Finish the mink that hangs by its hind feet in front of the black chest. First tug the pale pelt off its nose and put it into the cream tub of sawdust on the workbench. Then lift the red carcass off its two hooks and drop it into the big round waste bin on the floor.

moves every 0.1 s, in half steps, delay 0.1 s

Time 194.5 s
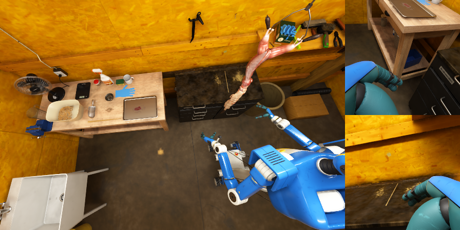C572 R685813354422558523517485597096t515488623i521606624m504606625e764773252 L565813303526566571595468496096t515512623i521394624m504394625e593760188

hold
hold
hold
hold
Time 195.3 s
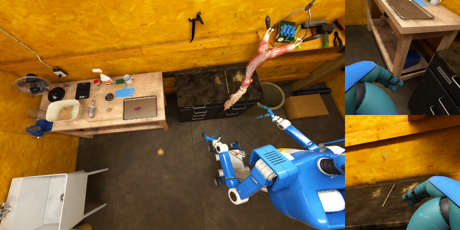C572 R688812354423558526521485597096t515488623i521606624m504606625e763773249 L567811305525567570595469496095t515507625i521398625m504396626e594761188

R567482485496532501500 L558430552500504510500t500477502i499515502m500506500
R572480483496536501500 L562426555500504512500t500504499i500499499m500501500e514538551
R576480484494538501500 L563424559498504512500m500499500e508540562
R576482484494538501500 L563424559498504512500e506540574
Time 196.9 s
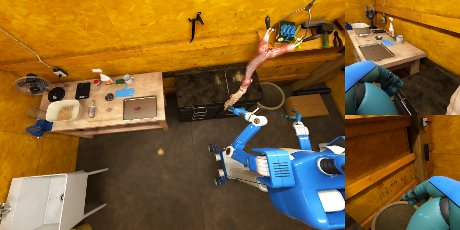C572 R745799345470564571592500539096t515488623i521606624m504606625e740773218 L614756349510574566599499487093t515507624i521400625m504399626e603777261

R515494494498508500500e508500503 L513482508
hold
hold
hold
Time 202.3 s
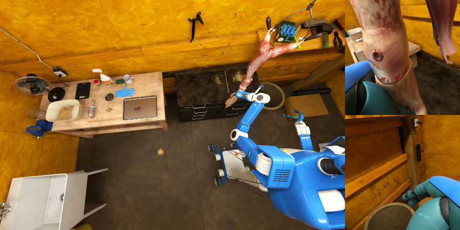C572 R747798345473565571594500535096t515488623i521606624m504606625e741773218 L619759378507587548599500486000t515462625i522450626m504454624e612765289

L499592504469500503500m502512493e502500500
L497594508471500503500
L495614505475500502500
L497624506
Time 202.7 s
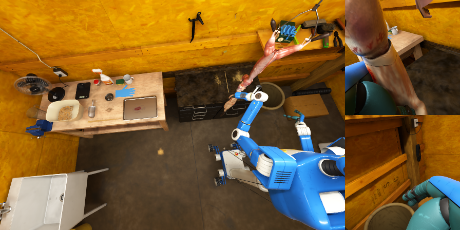C572 R748798344473564572594500535096t515488623i521606624m504606625e741773218 L620772378504595532599501486000t516461625i522450626m504454624e614764290

L495620503
L496618497
L499614494
L497632493e500518474
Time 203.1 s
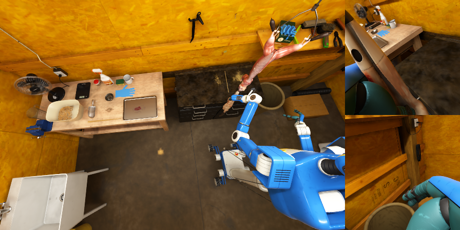C572 R748797343473564572594500535096t515488623i521606624m504606625e741773218 L620787379503595532599501486000t516460624i522450626m504454624e615767286

L493506515498500500500
hold
hold
hold
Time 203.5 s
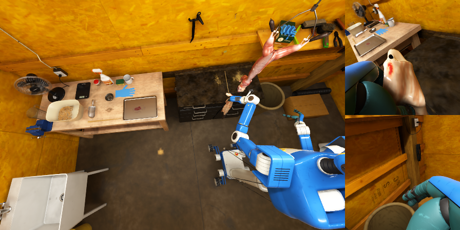C572 R747798346473565571594500535096t515488623i521606624m504606625e741774218 L619790382504595531599501486000t516460624i522450626m504455624e614767286

hold
hold
hold
hold
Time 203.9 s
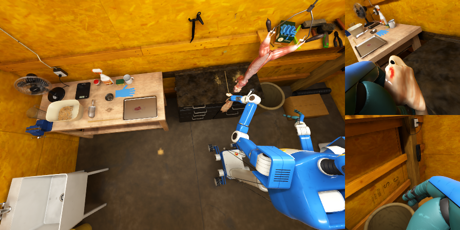C572 R747798344473564571594500535096t515488623i521606624m504606625e741773218 L620789380503595532599501486000t516460624i522450626m504455624e614767286

hold
hold
hold
hold
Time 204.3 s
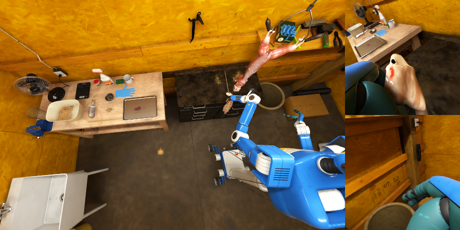C572 R747798345473565571594500535096t515488623i521606624m504606625e741773218 L619789380503595531599501486000t516460624i522450626m504455624e614767286

hold
hold
hold
hold
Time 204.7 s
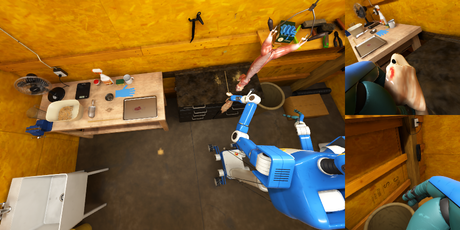C572 R747798345473565571594500535096t515488623i521606624m504606625e741773218 L620789380503595532599501486000t516460624i522450626m504455624e614767286

hold
hold
hold
hold
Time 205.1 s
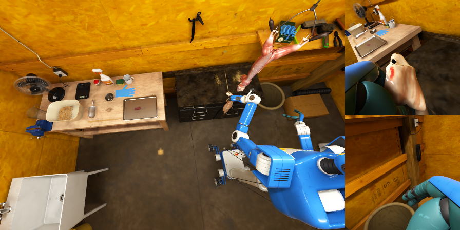C572 R747798345473565571594500535096t515488623i521606624m504606625e741773218 L620789380503595532599501486000t516460624i522450626m504455624e614767286

hold
hold
hold
hold
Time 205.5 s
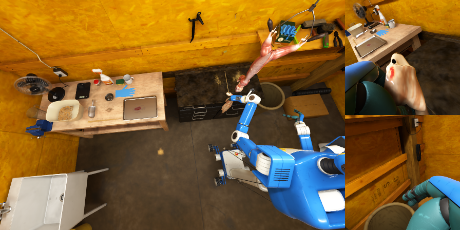C572 R747798345473565571594500535096t515488623i521606624m504606625e741773218 L619789380503595532599501486000t516460624i522450626m504455624e614767286

hold
hold
hold
hold
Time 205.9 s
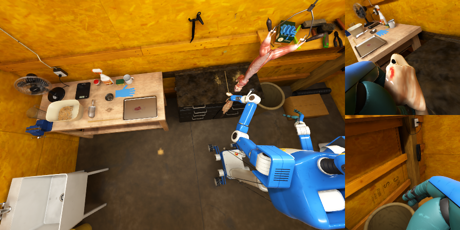C572 R747798345473565571594500535096t515488623i521606624m504606625e741773218 L619789380503595532599501486000t516460624i522450626m504455624e614767286

hold
hold
hold
hold
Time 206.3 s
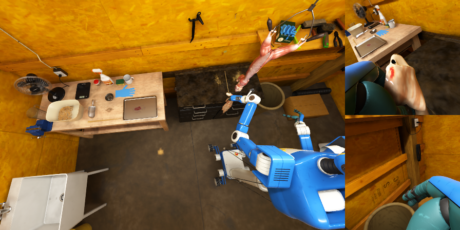C572 R747798345473565571594500535096t515488623i521606624m504606625e741773218 L619789380503595532599501486000t516460624i522450626m504455624e614767286

hold
hold
hold
hold
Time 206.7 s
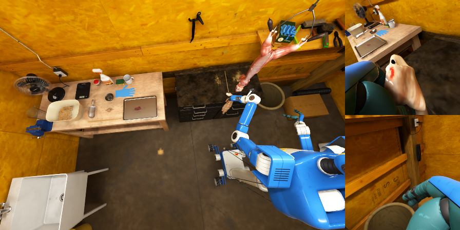C572 R747798345473565571594500535096t515488623i521606624m504606625e741773218 L619789380503595532599501486000t516460624i522450626m504455624e614767286

hold
hold
hold
hold
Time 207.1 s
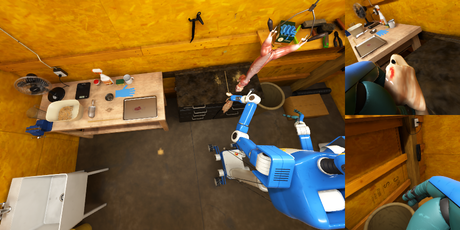C572 R747798345473565571594500535096t515488623i521606624m504606625e741773218 L619789380503595532599501486000t516460624i522450626m504455624e614767286

hold
hold
hold
hold
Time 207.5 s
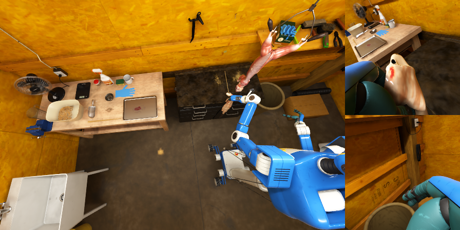C572 R747798345473565571594500535096t515488623i521606624m504606625e741773218 L619789380503595532599501486000t516460624i522450626m504455624e614767286

hold
hold
hold
hold
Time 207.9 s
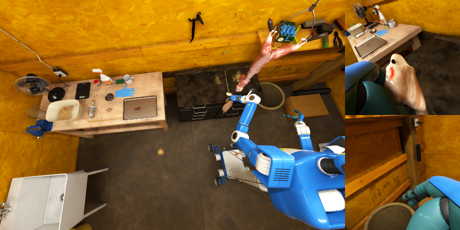C572 R747798345473565571594500535096t515488623i521606624m504606625e741773218 L619789380503595532599501486000t516460624i522450626m504455624e614767286

hold
hold
hold
hold
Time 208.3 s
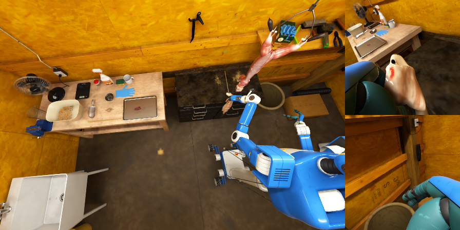C572 R747798345473565571594500535096t515488623i521606624m504606625e741773218 L619789380503595532599501486000t516460624i522450626m504455624e614767286

hold
hold
hold
hold
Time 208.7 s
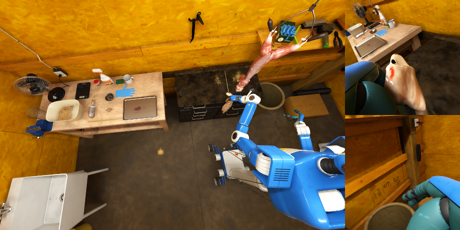C572 R747798345473565571594500535096t515488623i521606624m504606625e741773218 L619789380503595532599501486000t516460624i522450626m504455624e614767286

hold
hold
hold
hold
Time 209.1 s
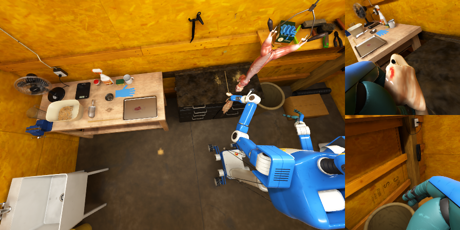C572 R747798345473565571594500535096t515488623i521606624m504606625e741773218 L619789380503595532599501486000t516460624i522450626m504455624e614767286

hold
hold
hold
hold
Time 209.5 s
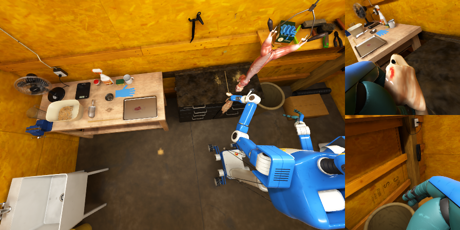C572 R747798345473565571594500535096t515488623i521606624m504606625e741773218 L619789380503595532599501486000t516460624i522450626m504455624e614767286

hold
hold
hold
hold
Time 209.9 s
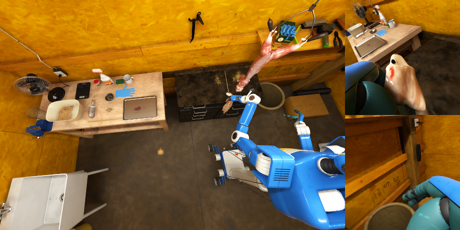C572 R747798345473565571594500535096t515488623i521606624m504606625e741773218 L619789380503595532599501486000t516460624i522450626m504455624e614767286

hold
hold
hold
hold
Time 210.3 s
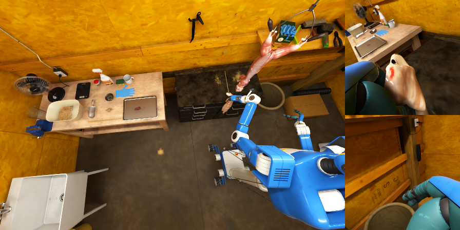C572 R747798345473565571594500535096t515488623i521606624m504606625e741773218 L619789380503595532599501486000t516460624i522450626m504455624e614767286

hold
hold
hold
hold
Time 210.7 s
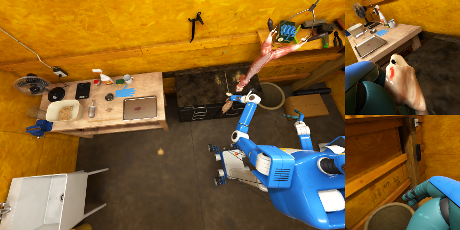C572 R747798345473565571594500535096t515488623i521606624m504606625e741773218 L619789380503595532599501486000t516460624i522450626m504455624e614767286

L491496492502500498500
L482496487506498499500
L463494476510496500500
L445494467514496498500
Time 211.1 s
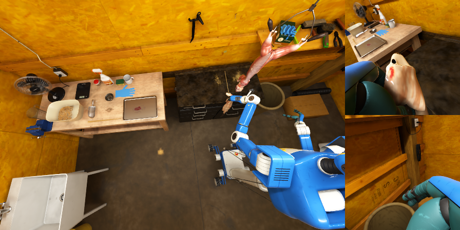C572 R747798345473565571594500535096t515488623i521606624m504606625e741773218 L618789379504594534599501487000t516460624i522450626m504455624e613769283

L422494455521494497500e442528436
L410494445525494498500e424524423
L402492441529492499500
L402488441529492497500
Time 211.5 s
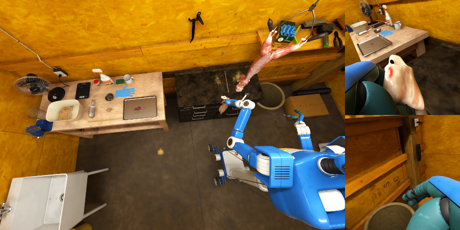C572 R747798345473565571593500535096t515488623i521606624m504606625e741773218 L603788371503588547600501491000t516460624i522450626m504455624e600774269

L411476451527492496500
L423460461523494498500
L442438480520496499500
L459420493516496501500
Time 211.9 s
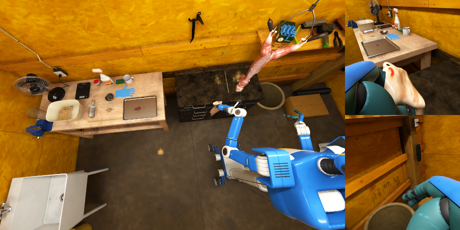C572 R747798345473565571594500535096t515488623i521606624m504606625e741773218 L588784364503580560600500495000t516460624i522450626m504455624e595776258

L474400508514496500500
L485390516512498500500
L489384520510498500500e488478563
L490382521510498500500e485472568
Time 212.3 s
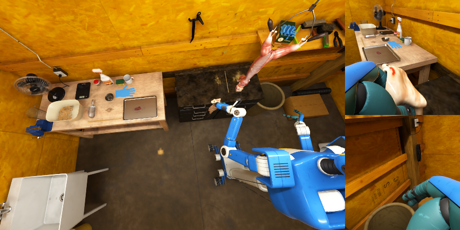C572 R747798345473565571594500535096t515488623i521606624m504606625e741773218 L582767365502574567600500497000t516460624i522450626m504455624e592774261

L489380520510498500500e486466573
L491380519512498500500e490464573
L489382518512498500500e490458573
L489382518512498500500e490452573
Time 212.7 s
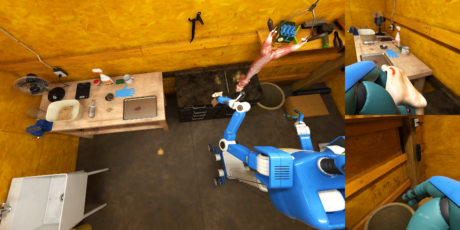C572 R747798345473565571594500535096t515488623i521606624m504606625e741773218 L579742370501568573600500498000t516460624i522450626m504454624e589766278

L489382518510498502500e490446573
L489382518510498502500e490442573
L490382521512498500500e490438571
L491384519512498500500e493434568
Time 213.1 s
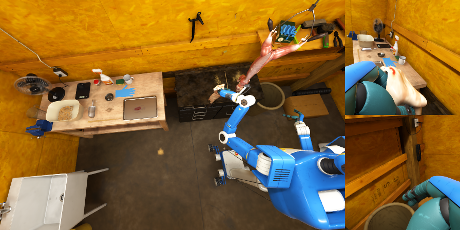C572 R747798345473565571594500535096t515488623i521606624m504606625e741773218 L577719375500563577600500500000t516460624i522450626m504454624e587755292

L491384519512498500500e494430562
L489390516510498500500
L491404515510498500500
L494422511
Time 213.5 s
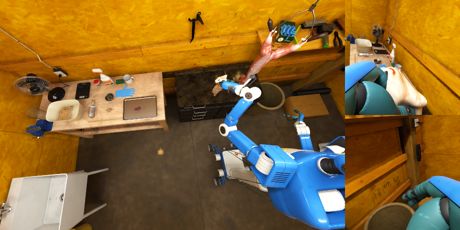C572 R747798345473565571594500535096t515488623i521606624m504606625e741773218 L575698379499558582600500501000t516460624i522450626m504454624e586742303

L495444505506500501500
L498464502
L500482500
L500490498
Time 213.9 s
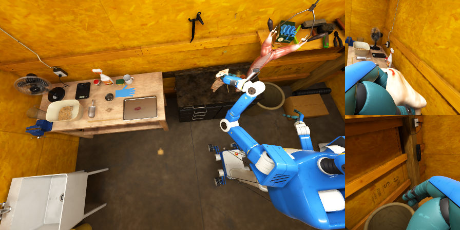C572 R747798345473565571594500535096t515488623i521606624m504606625e741773218 L574689381499555583600500501000t516460624i522450626m504454624e586737306

hold
hold
hold
hold
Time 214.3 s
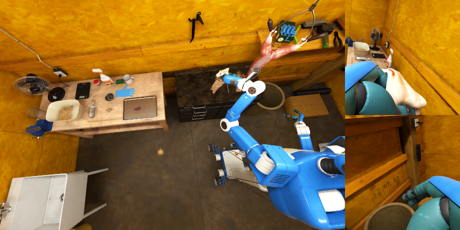C572 R747798345473565571594500535096t515488623i521606624m504606625e741773218 L574688381499555583600500501000t516460624i522450626m504454624e586737307

hold
hold
hold
hold
